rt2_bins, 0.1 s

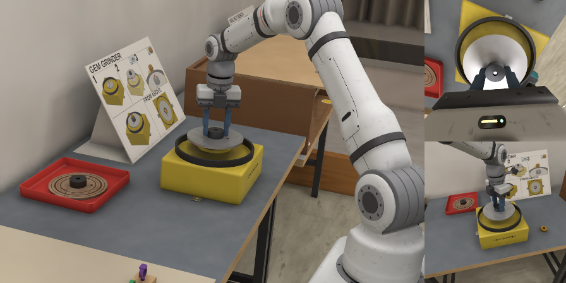R 590 -344 969, 0 0 -100, -84 -54 0, 43. Camera -98 1123 1597, 40 -84 -38, -89 -45 7

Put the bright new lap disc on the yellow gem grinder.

0 128 128 124 128 128 128 182
